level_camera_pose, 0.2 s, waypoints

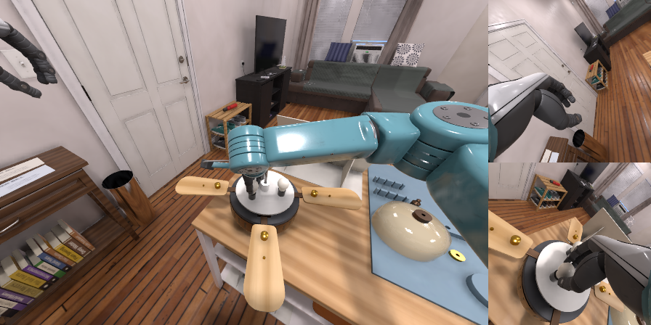R 24 353 331, 0 100 0, 31 0 95, 27, tips 14 25 124, 21 68 126, 4 67 125. L -388 77 333, -1 94 34, 5 34 -94, 26, tips 15 -26 124, 21 -68 125, 5 -68 125. Base. Head 0 39. Camera 543, 0 63 78, 100 0 0
R506588333500600500531500595027t500500500i500500500m500500500 L403519333499594534505534406026t500500500i500500500m500500500 B500500500 E500500

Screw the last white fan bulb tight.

R506588333500600500531500595012t502508498i500493498m500496499 Li500499500m500501500
